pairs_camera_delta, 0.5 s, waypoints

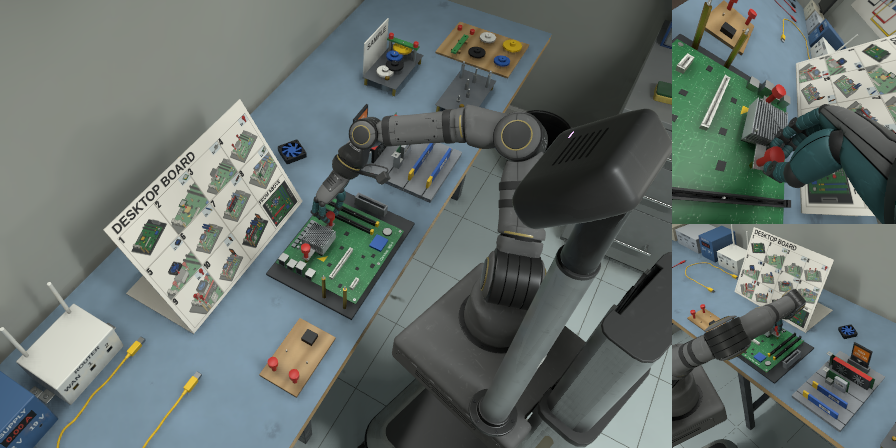R -14 -22 1379, 1 60 80, -84 45 -32, 14, tips 14 25 104, 21 52 106, 5 51 105. Base. Camera 1157, 0 -61 -79

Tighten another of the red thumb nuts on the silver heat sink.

position x=+1 y=+0 z=+0 rotation rx=+0.0 ry=+37.4 rz=+49.8 grip=-14 thumb thumb_x=+0 thumb_y=+11 thumb_z=-3 index index_x=-1 index_y=-6 index_z=-2 middle middle_x=+0 middle_y=-2 middle_z=-1 | base forward=+0 left=+0 turn_left=+0.0
